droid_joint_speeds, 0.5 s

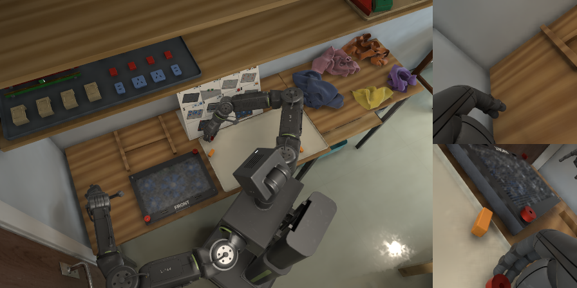R joints 77 73 -94 108 112 -51 -57, 437 -256 21, 0 0 -100, 20 98 0, 19, tips 13 23 104, 20 54 105, 5 55 105, -8 34 53, -18 33 47. L joints 107 58 -113 94 82 -46 26, 599 284 124, 0 0 -100, -97 25 0, 81, tips 13 11 103, 20 -89 104, 5 -90 105, -9 -33 55, -18 -33 50. Torso joints 603. Base. Camera 28 371 1362, 24 -40 -88, -81 -58 4

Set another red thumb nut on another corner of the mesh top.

[0.26, -0.25, 0.05, 0.13, -0.28, -0.01, 0.84, 0.95, 0.000, 0.000, 0.000, 0.000, 0.000, 0.000, 0.000, 0.000, 0.000, 0.000, 0.000, -0.006, 0.001, 0.001, -0.004, 0.00, 0.00, 0.00, -0.01, 0.00, 0.00, 0.00, 0.00, 0.000, 0.000, 0.000, 0.000, 0.000, 0.000, 0.000, 0.000, 0.000, 0.000, 0.000, 0.000, 0.000, 0.000, 0.000, -0.001, 0.000, 0.000, 0.000]
